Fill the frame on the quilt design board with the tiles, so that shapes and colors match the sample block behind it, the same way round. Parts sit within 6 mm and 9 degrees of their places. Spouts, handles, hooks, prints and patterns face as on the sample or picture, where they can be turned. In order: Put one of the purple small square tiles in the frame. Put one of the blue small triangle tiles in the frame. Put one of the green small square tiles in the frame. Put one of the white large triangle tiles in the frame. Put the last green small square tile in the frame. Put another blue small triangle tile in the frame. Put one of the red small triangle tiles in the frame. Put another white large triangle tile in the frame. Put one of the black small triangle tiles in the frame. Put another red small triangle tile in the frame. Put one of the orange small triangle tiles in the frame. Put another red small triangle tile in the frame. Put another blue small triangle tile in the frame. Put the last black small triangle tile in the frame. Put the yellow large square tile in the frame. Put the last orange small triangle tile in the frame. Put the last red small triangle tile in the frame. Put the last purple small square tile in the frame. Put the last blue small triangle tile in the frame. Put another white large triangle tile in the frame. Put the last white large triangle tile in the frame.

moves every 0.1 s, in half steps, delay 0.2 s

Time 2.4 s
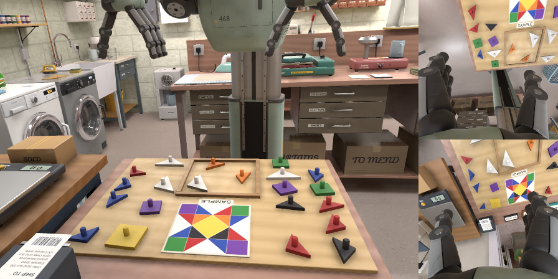C521 R455512428500600500595500470126t500425645i523574647m500574647r477574647e423426494 L553516421500600500404500530126t500576645i523426647m500426647r477426647e619426448

L492500499 B520476543
B513484529
hold
hold
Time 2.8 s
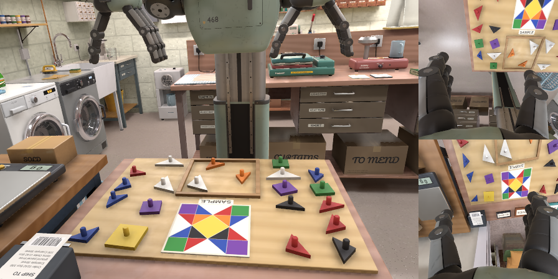C521 R455514412501600501598500482126t500425645i523574647m500574647r477574647e418426476 L554517418501600501402501518126t500576645i523426647m500426647r477426647e618426454

R512490512
hold
hold
hold
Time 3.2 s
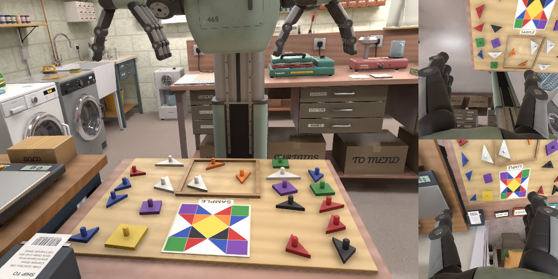C521 R458512414500600500598500482126t500425645i523574647m500574647r477574647e418426476 L557516420500600500402500518126t500576645i523426647m500426647r477426647e619426454

hold
hold
hold
hold
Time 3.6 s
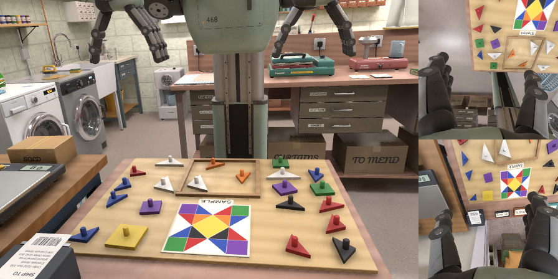C521 R456513413500600501598500482126t500425645i523574647m500574647r477574647e418426476 L555517419501600501402501518126t500576645i523426647m500426647r477426647e619426454

Li500499500r500499500
Li500493497r500493497
L498500500i500486493r500486493
Li500482490r500482490
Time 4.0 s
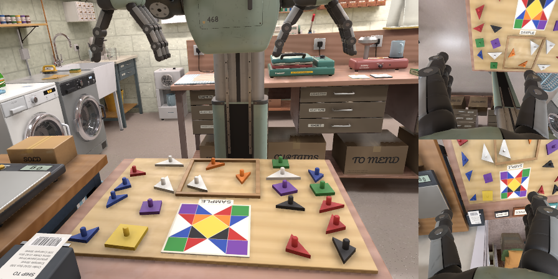C521 R457513413500600501598500482126t500425645i523574647m500574647r477574647e418426476 L556517419500600501402500518126t500576645i523424646m500426647r477424646e619426454

Li500479487r500479487
R500498504 Li500485489r500485489
Li500490492r500490492
hold
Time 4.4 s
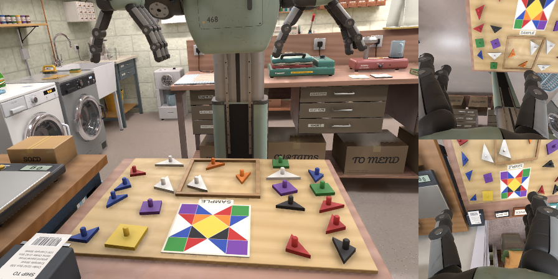C521 R457513413500600501598500482126t500425645i523574647m500574647r477574647e418426476 L556517419501600501402500518126t500576645i523402633m500426647r477402633e619426454

hold
Ri500501499r500501499
Ri500508497r500508497
Ri500517492r500517492
Ri500524486r500524486
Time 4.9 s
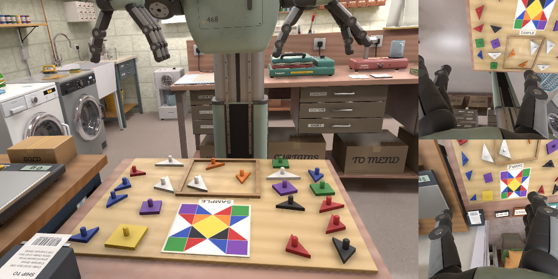C521 R457513413500600501598500482126t500425645i523574646m500574647r477574646e418426476 L556517419500600501402500518126t500576645i523398629m500426647r477398629e619426454

Ri500519487r500519487
Ri500514489r500514489
hold
hold
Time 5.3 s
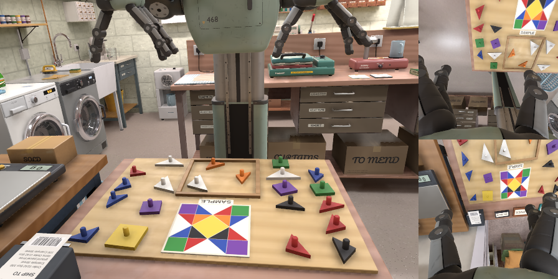C521 R457513413500600501598500482126t500424645i523597634m500574647r477597634e418426476 L556517419500600501402500518126t500576645i523398629m500426647r477398629e619426454

hold
R498504506t500503500m500498500 L498504504t500497500m500503500
R494514510500496500500t500506500m500494500 L498512504t500494500m500506500
R489534516500492498500t500509500m500491500 L494532506500500498500t500491500m500509500
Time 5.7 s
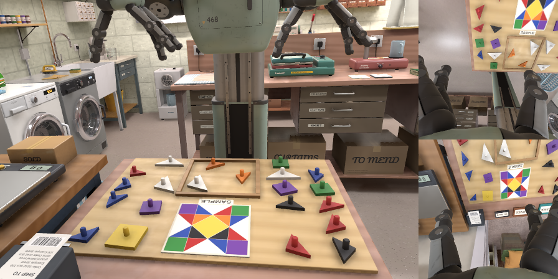C521 R457513413500600501598500482126t500425645i523602629m500573647r477602629e418426476 L556517419500600501402500518126t500575645i523398629m500427647r477398629e619426454

R483554523500488498500t500510500m500490500 L492552508t500490500m500510500
R475570529500486498500t500510500m500490500 L488566510500498498500t500490500m500511500
R473578533500484496500t500508500m500489500 L486574513498498498500t500492500m500511500
R473582537500484496500t500507499m500489499 L488576512498500496500t500493500m500511500
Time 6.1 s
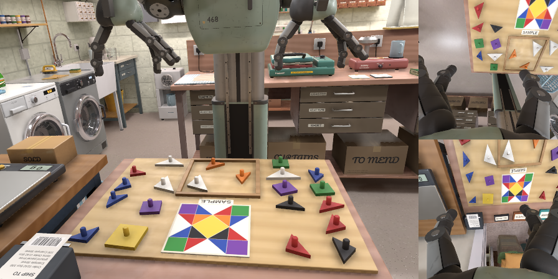C521 R454522417501600501599499489111t500435645i523603629m500563647r477603629e413429476 L555526420502600501402502517110t500565645i523398629m500437647r477398629e618428451

R475582537498484496500t500506499m500489499e456554504 L488576512t500494500m500511500e478548455
R475582537498482496500t500506500m500490500e458558504 L488578512500498498500t500494499m500511500e478554455
R475580535500482498500t500507500m500489500e458564504 L488578512498498498500t500493499m500511500
R475580533500484498500t500508500m500489500e462566503 L488576510498498498500t500492499m500511500
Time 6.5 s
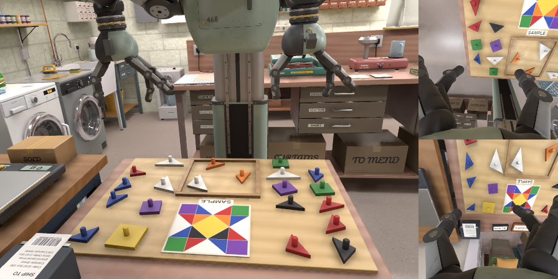C521 R449540424504600500600496501090t500443645i523603629m500550646r477603629e404439478 L552543422504600500402504517089t500557646i523398629m500450647r477398629e613436442

R475582535500484496500t500509500m500488500e462570507 L488576512500498498500t500492500m500512500
R473582535500482496500t500509500m500488500e464572511 L488578512500498498500t500491500m500512500e467554463
R473582535500482498500t500509500m500488500 L488576512498500498500t500491500m500512500e475570465
R475582535500484498500t500509500m500488500e476560513 L490578510498500498500t500491500m500512500e475574467
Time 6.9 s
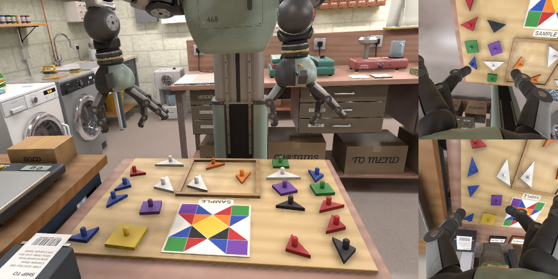C521 R442560432506600501599493516066t500452645i523603629m500535647r477603629e393457480 L549562424507600500401507515065t500548645i523398629m500465647r477398629e605449432

R477580533500484498500t500509500m500488500e477564515 L490576510498498498500t500491500m500512500e475574473
R475582535500482496500t500509500m500495500e479560517 L490578510498498498500t500490500m500506500e475578477
R475582535500482496500t500510500m500495500e481562519 L488578510498498498500t500489500m500505500e473572481
R479576529500486498500t500511500m500497500e485556515 L490572508498498498500t500488500
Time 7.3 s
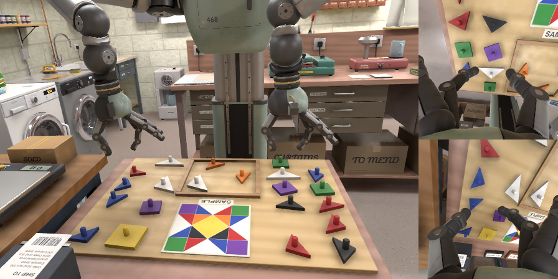C521 R437579439508600503595491529044t500461645i523603629m500522647r477603629e387470484 L547580426509600499402509515043t500539645i523398629m500478647r477398629e600465426

R483570527500488498500t500512499e490550510 L492566508500500498500t500488500e474558489
R489548518500492500500t500512499e496538506 L496548506t500494500m500502500e490556494
R496526508500496500500t500502499i500498502m500496499r500498502e498528504 L498526504t500499499i500502502m500504498r500502502e500538498
R500510504t500501500i500501500m500499500r500501500 L502510502t500498500i500499500m500500499r500499500e504516500
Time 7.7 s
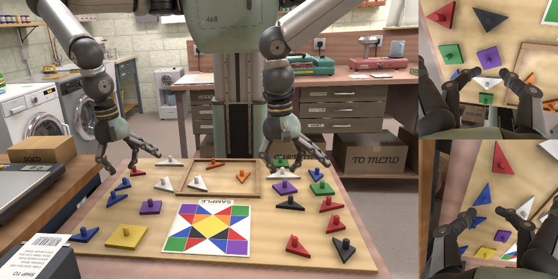C521 R433593444510599504592490537029t500473645i523603629m500520647r477603629e385480487 L545594428511599499402511515028t500527645i523398629m500481647r477398629e595477424

Rt500502500 L502502502498500500500t500495500m500499500e498506500
Rt500504500 L502498502t500495500e500504500
Rt500505500 Lt500499500m500500501e498502500
Rt500501499i500499500m500497499r500499500 Lt500498499i500501500m500503499r500501500
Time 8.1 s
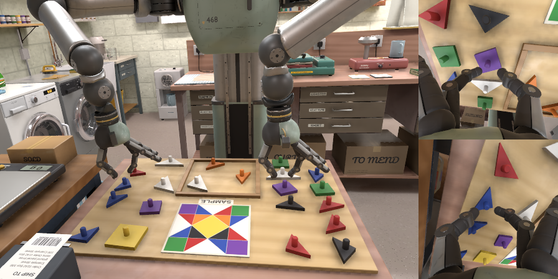C521 R433595444510599504592489538025t500476645i523602629m500518646r477602629e385482487 L545595428511599498402511514025t500523645i523398630m500481646r477398630e595480424

Rt500501500i500498501r500498501 Lt500498500i500499499m500500501r500499499
R502496502t500499500i500501499m500501500r500501499 L502498502i500497497m500499500r500497497
R504494502t500501501i500504496r500504496 L502496502i500496496r500496496
Ri500504496r500504496
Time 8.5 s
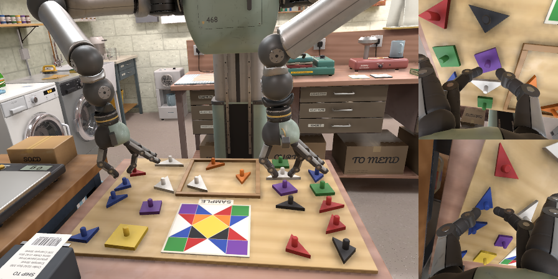C521 R433595444510599504592489538021t500478644i523598633m500517646r477598633e385482487 L545595428511599498402511514022t500522645i523400632m500482647r477400632e595480424

Ri500504496r500504496 Li500496496r500496496
Rt500501500i500502498r500502498 Li500496496r500496496
Li500496496r500496496
L504502500
Ri500502498r500502498 L506508500502498500500
L506512500
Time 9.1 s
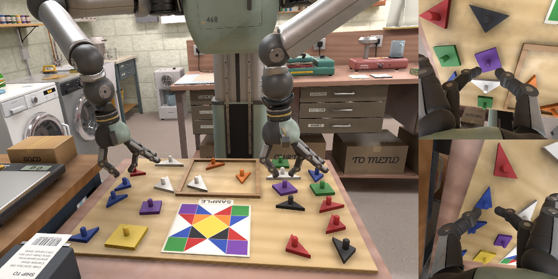C521 R433594444510599504592489538023t500479645i523598634m500519646r477598634e385482487 L545595428511599498402511514023t500521645i523400632m500481647r477400632e596479424

L502516500
L502518502
L500518502
L500516502
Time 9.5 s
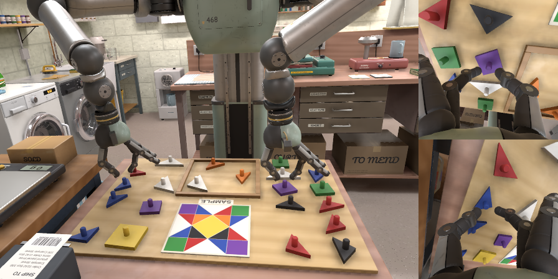C521 R433594444510599504592489538023t500479645i523596635m500519646r477596635e385482487 L546597427511599499402511514023t500521645i523400632m500481647r477400632e596481424

L502512502
L502508502
hold
hold
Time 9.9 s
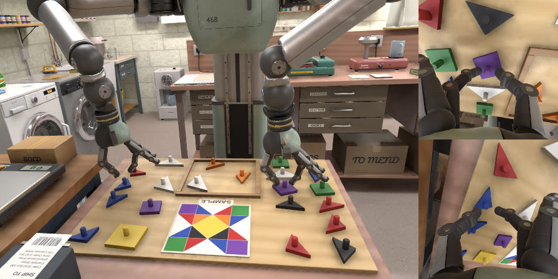C521 R433594444510599504592489538023t500479645i523596635m500519646r477596635e385482487 L546601427511599499402511514023t500521645i523400632m500481647r477400632e595484424

hold
L502498502500500498500t500497500i500497497m500504500r500497497
L502498502502500498500t500495500m500505500
Lm500505500
Lt500495500m500505500
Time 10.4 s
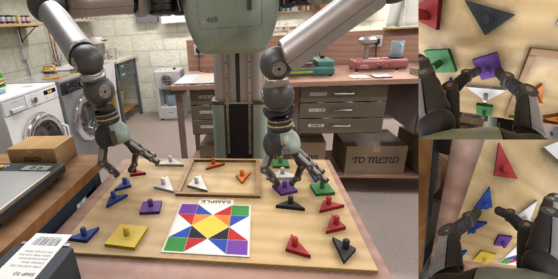C521 R433594444510599504592489538023t500479645i523596635m500519646r477596635e385482487 L546602428512599500402512514020t500520645i523401632m500482647r477401632e594484423

Lt500495500m500505500
Lt500495500m500505500
L502488502498500500500t500499500m500501500
L502474502t500499499i500498498m500504498r500498498
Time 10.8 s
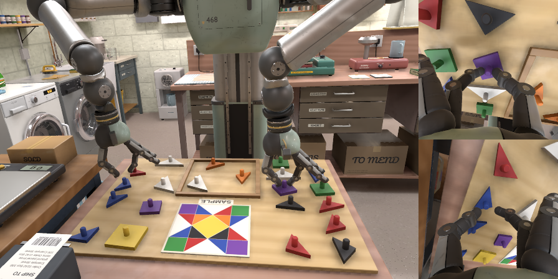C521 R433594444510599504592489538023t500479645i523596635m500519646r477596635e385482487 L546602427512599500402512514011t500515645i523401633m500487647r477401632e594484423

L500462500i500499499r500499499
L496458502500502502500t500496499i500499499m500506498r500499499
L480466505500510500500i500499499m500504499r500499499
L458480508500520500500
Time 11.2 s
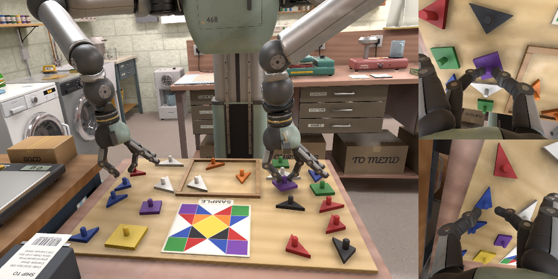C521 R433594444510599504592489538023t500479645i523596635m500519646r477596635e385482487 L545596427512599499402512514009t500515645i523403634m500488647r477403634e596479424

L432490507500532500500
L416496507500540500500
L414502509500542500500
L424504509500536500500
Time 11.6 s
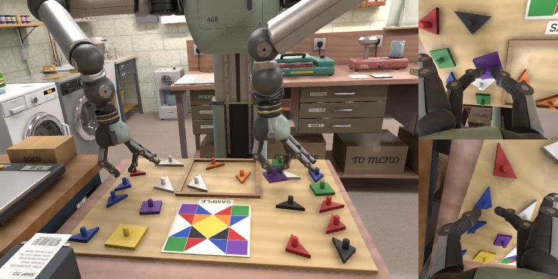C521 R433594444510599504592490538023t500479645i523596635m500519646r477596635e385482487 L534592428511599498406512531009t500514645i523404635m500487647r477404635e583478422

L452506508498524500500
L476504505498512502500
L494502502500506502500
hold
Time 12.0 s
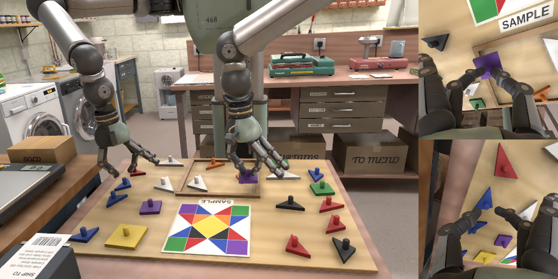C521 R433595444510599504592489538023t500479645i523596635m500519646r477596635e385482487 L520593429511599495415512552009t500514645i523404635m500487647r477404635e571479422

hold
hold
R498502500 L502510502
R496504498 L504520502
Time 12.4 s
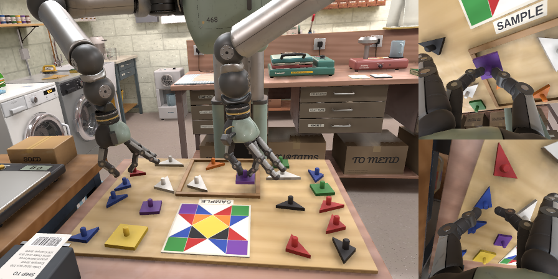C521 R433594444510599504592489538023t500479645i523596635m500519646r477596635e385482487 L520593429510599495416511553009t500514645i523404635m500487647r477404635e571480422

R498510498 L504526502e492510500
R500514500 L502524500e490512502
R502518502 L502520500
R502516500 L502516502
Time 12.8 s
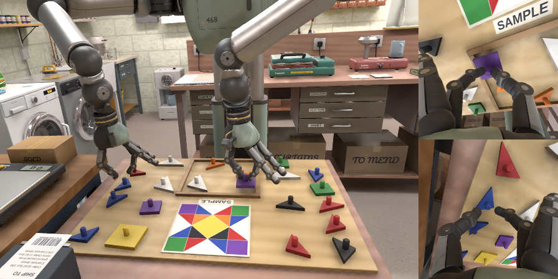C521 R432596444510599504592489538023t500479645i523596635m500519646r477596635e385483487 L520597429510599495416511553009t500514645i523404635m500487647r477404635e570481422

R502518504 L504516502
R502508500 L502508496
R502504502 L504504498
hold
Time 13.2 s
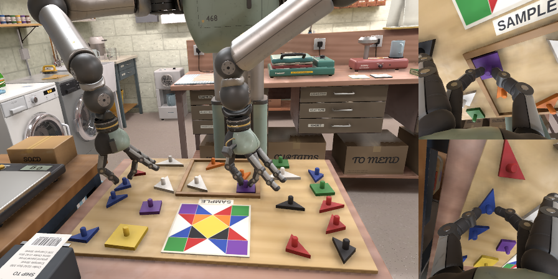C521 R432600444510599504592489538023t500479645i523596635m500519646r477596635e386484486 L520602429510599495416511553009t500514645i523404635m500487647r477404635e569484422

hold
hold
Rt500504500i500507494m500497501r500507494 Lt500499499i500499499m500503499r500499499
Rt500505500m500496501 Lt500500501i500499500m500501500r500499500
R502498502502500500500t500505500m500495500 Lt500501500m500499500
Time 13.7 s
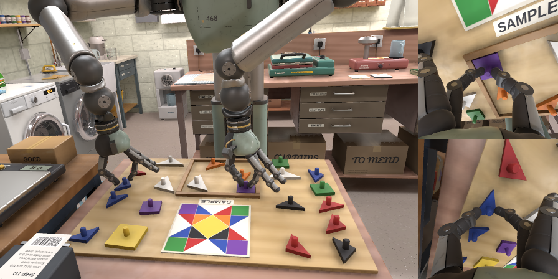C521 R432601444510599504592489538022t500479645i523596635m500519646r477596635e386484486 L520602429510599495416511554009t500514645i523405635m500487647r477405635e570484422

Rt500505500m500494500 Lt500501500i500499499r500499499
Rt500505500m500494500 Lt500502500m500498500
R502496500t500505500m500494500 Lt500502500i500502502r500502502
R502486500498500500500t500501500m500498499 L504498500t500506500i500501501m500495500r500501501
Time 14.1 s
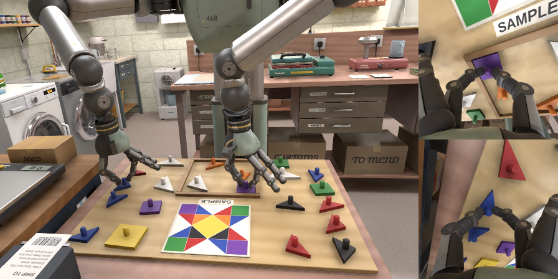C521 R432601444510599505592489537012t500484645i523600631m500513647r477600631e386484485 L520602429510599495416511553010t500514645i523404635m500486647r477404635e570484422

R502474502t500502499i500501499m500496498r500501499 L502494500t500508500i500496497m500495499r500496497
R504462502498500500500i500499500r500499500 L502486502t500509500i500494495r500494495
R508456502498498500500t500504498i500499501m500494498r500499501 L502478504t500504500i500494495r500494495
R530464497500490500500t500504499i500499500r500499500 L504470504500498500500t500501500i500496496m500499500r500496496
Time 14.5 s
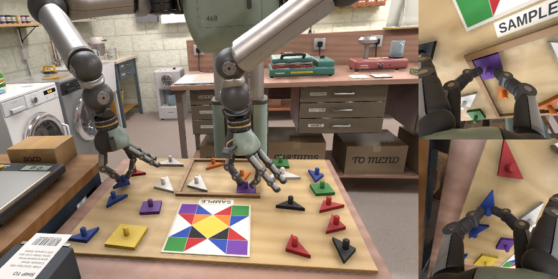C521 R432596444510599504592489538009t500485645i523599632m500512647r477599632e385482487 L520601429510599495416511553022t500521645i523402633m500482647r477402633e570484422

R556478494502480500500 L506466504500496500500t500498500i500497497r500497497
R590488488500468500500 L517472515500482500500
R618494485500458502500i500498502r500498502 L529482531500464500500i500496496r500496496
R634498485500452502500e586502397 L546492550500442500500i500496496r500496496
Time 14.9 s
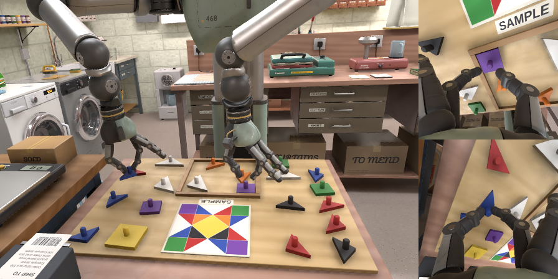C521 R440591443510599505588489547009t500486645i523598633m500512647r477598633e387481484 L521595429511599495415512551023t500522645i523401632m500481646r477401632e571481422

R639500483500450500500e600502400 L559498568500422500500e546520500
R634498485500452500500e605504412 L567498575500414500500e552520504
R636496485500450498500i500500499r500500499e615504419 L567498577500410500500e558518506
R636500487500450500500 L569504579500408498500
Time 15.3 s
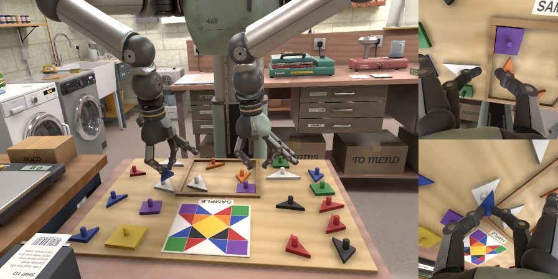C521 R471591438507599508562490577009t500486645i523596635m500512647r477596635e410481459 L532593443511599500401511498022t500521645i523401632m500481646r477401632e582483422

R632500485500452500500i500500499r500500499 L565502576500410498500
R622502485500456498500 L559506570502416500500
R600504490500464498500 L550508558502430500500
R564504495498476500500 L534508541500454498500
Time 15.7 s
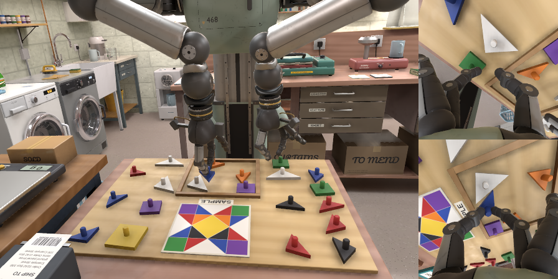C521 R499591435504599511531489594009t500486645i523595634m500512647r477595634e436483447 L546594459509599507422511438022t500521645i523401632m500481646r477401632e596489424

R532504499498488500500 L515508523500476498500
R508502500 L502504510
R498500500
hold
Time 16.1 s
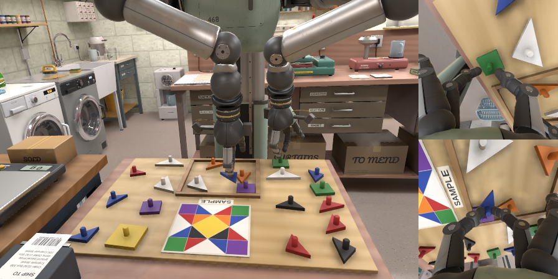C521 R509592434502599510519489598009t500486645i523595634m500512647r477595634e446484444 L552596465508599508439512422022t500521645i523401632m500481647r477401632e602493426

hold
hold
hold
R496500502 L496498502
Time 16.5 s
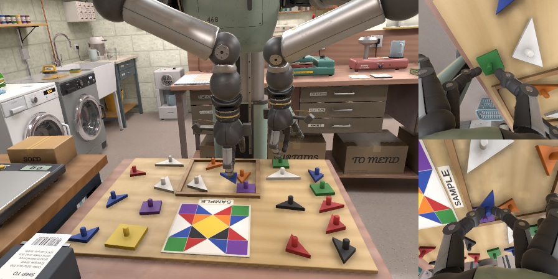C521 R509592434502599510520489597009t500486645i523595634m500512647r477595634e446484444 L552596465508599509439512422022t500521645i523401632m500481647r477401632e602493426

R494500504
hold
hold
hold
